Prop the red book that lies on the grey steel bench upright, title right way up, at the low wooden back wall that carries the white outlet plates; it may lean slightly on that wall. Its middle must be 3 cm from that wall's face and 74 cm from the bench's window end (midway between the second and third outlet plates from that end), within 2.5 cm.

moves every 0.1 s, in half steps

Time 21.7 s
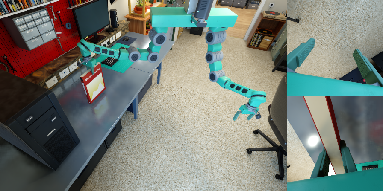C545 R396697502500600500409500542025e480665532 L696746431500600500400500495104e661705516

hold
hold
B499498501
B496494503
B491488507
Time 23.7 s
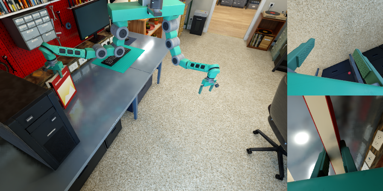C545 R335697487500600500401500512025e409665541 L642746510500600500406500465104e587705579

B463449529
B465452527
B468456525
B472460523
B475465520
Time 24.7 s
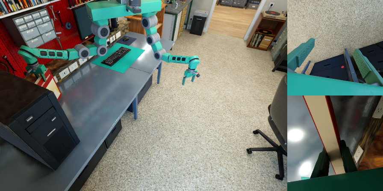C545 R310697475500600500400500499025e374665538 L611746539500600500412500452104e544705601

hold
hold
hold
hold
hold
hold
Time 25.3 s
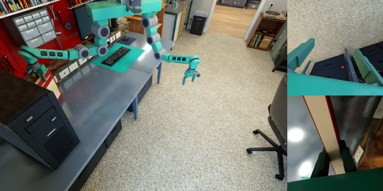C545 R311697475500600500400500499025e374665538 L612746539500600500412500452104e544705601

R482490508
R460490521500502500500e485486505
R434490538500506500500e471482509
R419490545501510501500e461480508
R409492550501516501500e455480508
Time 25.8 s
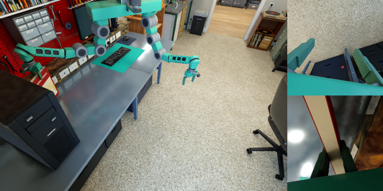C545 R298698483500600500400500503025e369663539 L612746539500600500412500453104e544704601

R409492550501522501500e454480507
R413492546500528500500e455478508
R422492542503532500500
R431492535501536499500
R441492530501536501500
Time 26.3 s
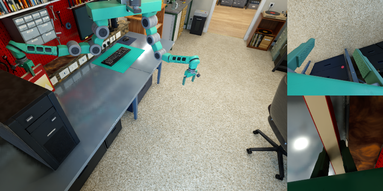C545 R279698493501600500404501529025e358660541 L612746539500600500412500452104e544705601

R452496524500530500500
R461500519500524500500
R474508511
R482512505
R493514502
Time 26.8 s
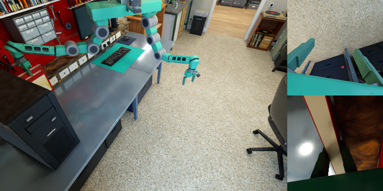C545 R272702497500600499409500542025e353660542 L612746539500600500412500452104e544705601

R497510500
R497504497
R496502496
hold
R500502500
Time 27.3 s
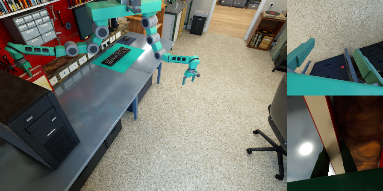C545 R272703497500600499409501542025e352661541 L612746539500600500412500452104e544705601

L499500499
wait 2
R500492500
hold
R499492499
L499500499
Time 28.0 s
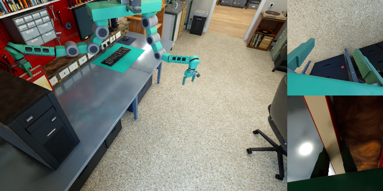C545 R272703497500600500409500542025e352661541 L612746539500600500412500452104e544705601

hold
hold
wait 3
L497500497
R499498499500500500530
hold
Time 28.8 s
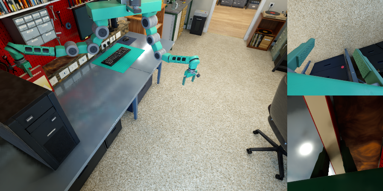C545 R272703497500600499409500542025e352661541 L611746539500600500412500452104e544705601

hold
hold
hold
hold
hold
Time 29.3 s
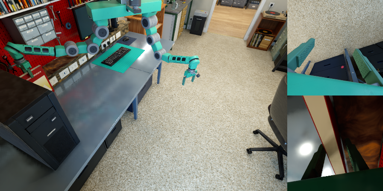C545 R272703496500600499409500542053e352661541 L611746538500600500412500452104e544705601

hold
L500500500
R501492501
R501478501
R501446501
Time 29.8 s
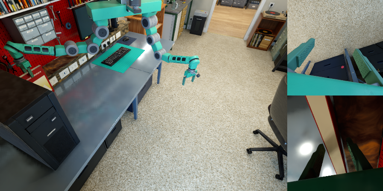C545 R272700497500600499409500542056e352660541 L611746539500600500412500452104e544705601

R504416498499500504500
R527408494493500510500
R562432491491500513500
R593464492491500513500
R606482493492500512500e589540526
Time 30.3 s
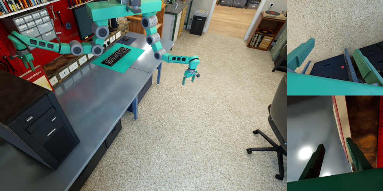C545 R285684495490599493409494542056e361660544 L611746539500600500412500452104e544705601

R595492494493500507500e581526527 Le500496500
R575496495496500504500
R545502498
hold
R504502498
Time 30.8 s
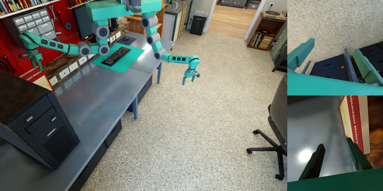C545 R297683494487599491410492542056e374665548 L611746538500600500412500453104e544704601

hold
hold
hold
hold
R503502503
R504502504
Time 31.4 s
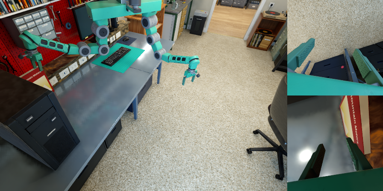C545 R298683494487599491410492542056e374665548 L611746538500600500412500452104e544704601

hold
hold
hold
hold
hold
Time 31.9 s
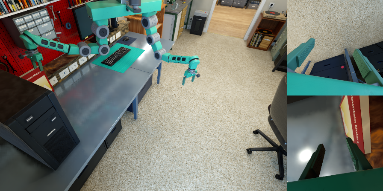C545 R298684495487599491410492542056e374665548 L611746538500600500412500452104e544704601

hold
hold
hold
hold
hold
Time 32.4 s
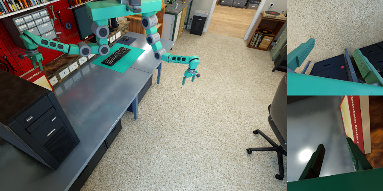C545 R298684495487599491410492542056e374665548 L611746538500600500412500452104e544704601

done
